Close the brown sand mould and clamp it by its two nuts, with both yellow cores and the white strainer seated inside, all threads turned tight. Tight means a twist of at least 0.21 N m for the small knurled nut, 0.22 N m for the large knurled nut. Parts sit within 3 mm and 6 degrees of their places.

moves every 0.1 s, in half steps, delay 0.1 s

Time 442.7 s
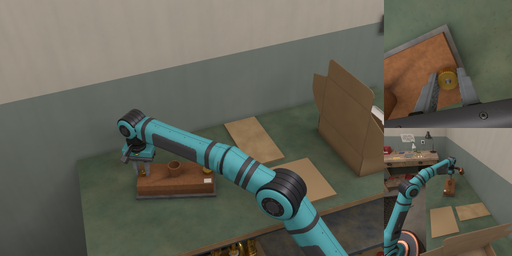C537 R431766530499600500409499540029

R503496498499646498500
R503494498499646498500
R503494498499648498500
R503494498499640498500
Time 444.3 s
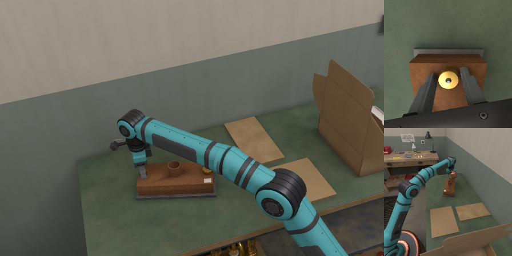C537 R432766530500600499469500595039

R503496498501354502500
R503496498501354502500
R504496500499354503500
R503496498501354502500
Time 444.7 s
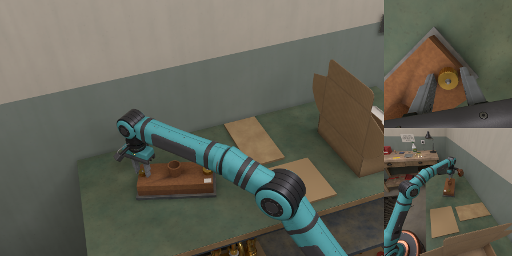C537 R432766530500600500405500532039

R503498501500354500500
R502498499501354502500
R502496499499354503500
R502496499499354503500
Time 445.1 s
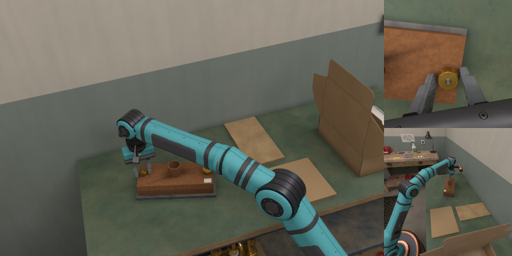C537 R432766530501600500413501451039

R504496500498354501500
R503498501500354500500
R503498501498354501500
R502496499498354501500
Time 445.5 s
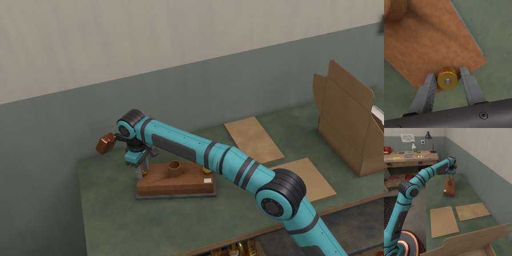C537 R432766530501600500478500402039

R503496498498354501500
R503496498498354501500
R503496498498354501500
R503496501498354501500
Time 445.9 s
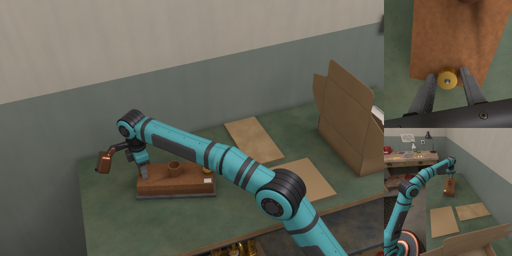C537 R432766530500600500558500418039

R503498501500354500500
R503498501500354500500
R502496499500354500500
R502496499498354501500
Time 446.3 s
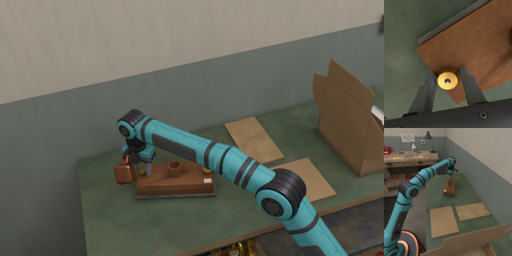C537 R432766530500600500599500488039

R502496499498364501500
R503498498500416500500
R503498498500482500480
R503498498502558499500
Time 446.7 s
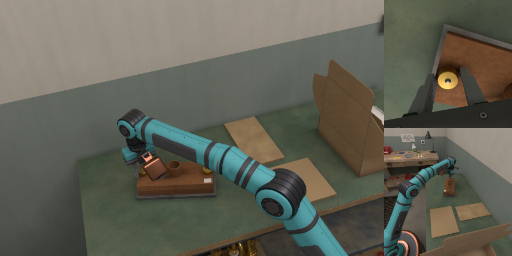C537 R432766530500600499585500553038

R503498501500608500500
R503496501500636500500
R503496501500644500500
R503496501500646500500
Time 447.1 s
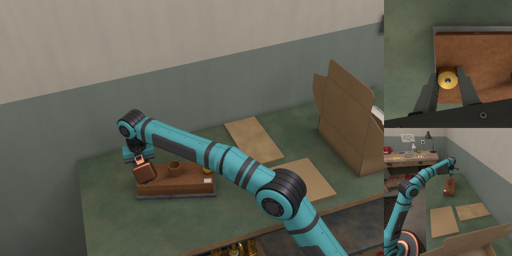C537 R432766530500600500600500499029

R504496500500646500500
R504496500499646498500
R504496500499646498500
R504496500499646498500
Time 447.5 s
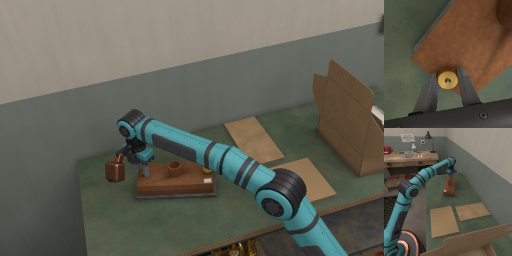C537 R431766530500600500566500425029

R504496500500646500500
R504496500500646500500
R505496497499646498500
R505496497499646498500
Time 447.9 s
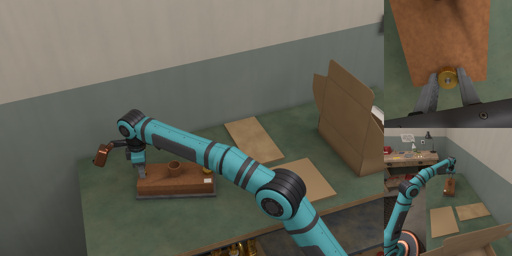C537 R431766530500600500489500401029

R505496497499646498500
R505496497499646498500
R505496497499646498500
R505496497499646498500
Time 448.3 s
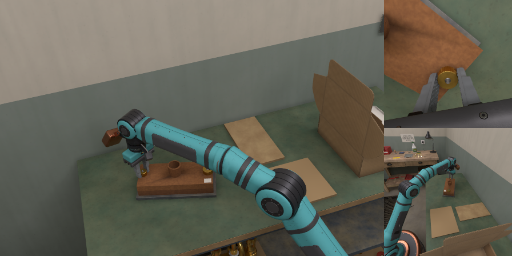C537 R431766530499600500419499441029

R505496497499646498500
R505496497499646498500
R503496498499646498500
R503496498499646498500
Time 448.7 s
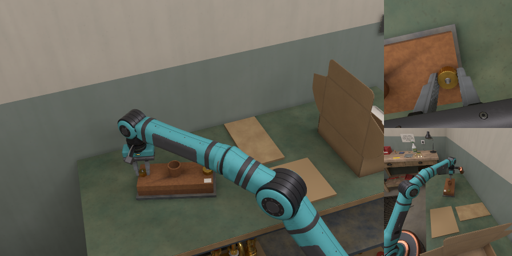C537 R432766530499600500402499521029

R503496496499646498500
R503496496499646498500
R503496496499646498500
R503496496499646498500
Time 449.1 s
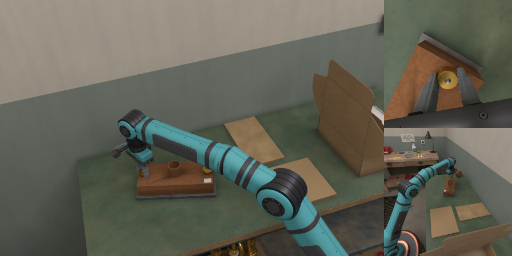C537 R432766530499600500450499586029

R503496498497640499500
R502496499497600499500
R502496499497556499500
hold
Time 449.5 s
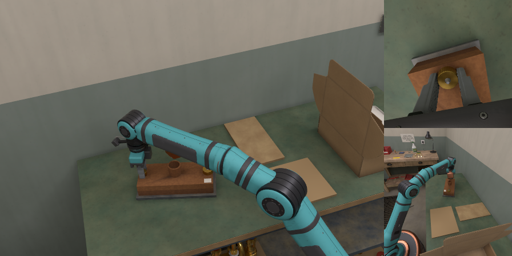C537 R432766530500600500519500598029

hold
hold
hold
R502496499498482501510
R503496498498460501509
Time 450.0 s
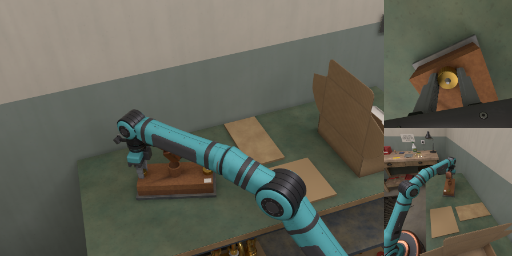C537 R432766530500600500524500597029

R503496498498422501500
R503496498500390500500
R502496499501368502500
R502496499501358502500
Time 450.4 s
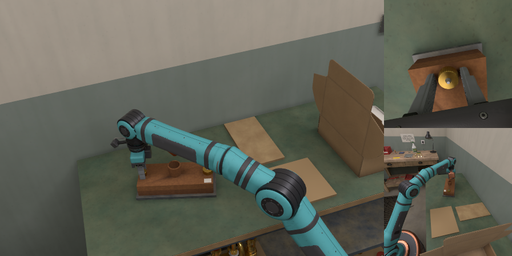C537 R432766530500600499480501598038

R502498499499356503500
R504496500500356500500
R504496500500356500500
R503496498501356502500
